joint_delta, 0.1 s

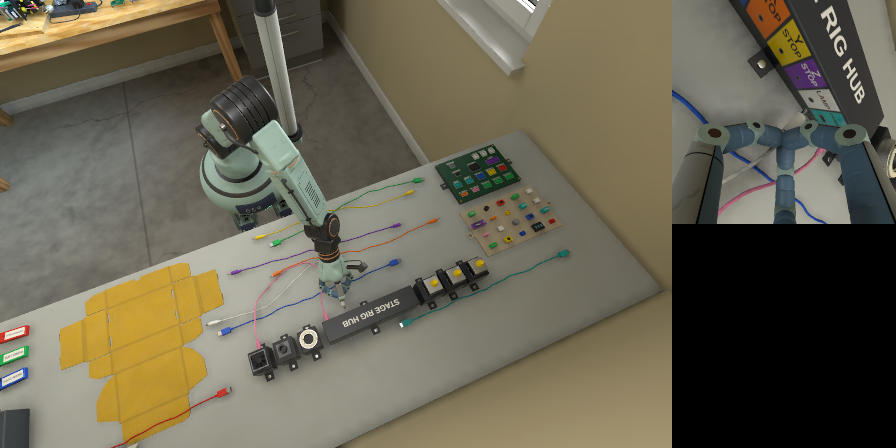R joints -23 31 120 64 -20 19, 515 150 42, 57 -6 -82, 33 -90 30, 0, tips 0 -9 133, 5 3 130, -7 6 133. Torso joints 282. Base. Camera 742 89 1019, -42 13 -90, 38 92 -4

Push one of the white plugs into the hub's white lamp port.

R498507491537492482499t500511491i488493490m516489485 B500500500
